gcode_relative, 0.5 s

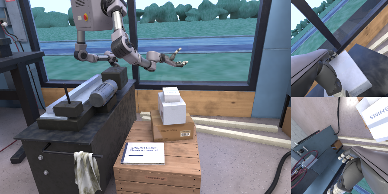R 366 -492 896, 83 -37 42, 33 -28 -90, 88, tips 15 -5 124, 25 98 125, 5 98 126, -15 99 121, -38 95 107. L 365 319 638, -7 -3 -100, -91 -40 8, 96, tips 15 9 123, 28 -121 115, 5 -120 118, -18 -121 112, -41 -106 100. Base. Camera -746 -1289 1143, 63 68 -37, 72 -69 -4

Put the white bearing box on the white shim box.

T2 G91 G1 X0.4 Y0.5 Z3.2
T2 M100 (thumb) 0.0 -1.0 0.0
T2 M100 (index) 1.0 -1.5 0.0
T2 M100 (middle) 0.0 -2.0 -0.1
